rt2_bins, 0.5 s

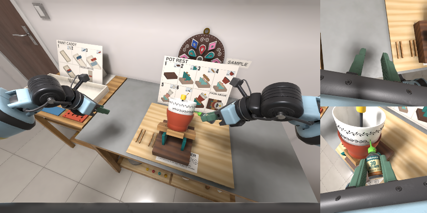R 461 -182 985, 40 49 -78, 59 -79 -20, 29. L 526 249 955, 43 -32 -85, -59 -81 1, 34. Base. Head 0 47. Camera 178 0 1345, 68 0 -73, 0 -100 0

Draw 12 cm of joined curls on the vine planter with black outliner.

0 125 131 127 128 128 128 194 128 128 128 128 128 128 177 128 128 128 128 128
